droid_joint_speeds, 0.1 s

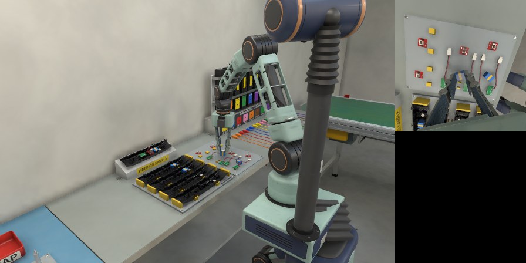R joints 21 25 -6 107 4 48 37, 452 -202 855, 0 0 -100, -91 -41 0, 25. Torso joints 255. Base. Camera -306 800 1448, 63 -68 -37, -74 -67 -3

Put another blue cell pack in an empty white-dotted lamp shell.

[-0.09, -0.33, 0.10, 0.08, -0.09, 0.23, -0.25, 0.89, -0.001, 0.000, 0.000, 0.00]
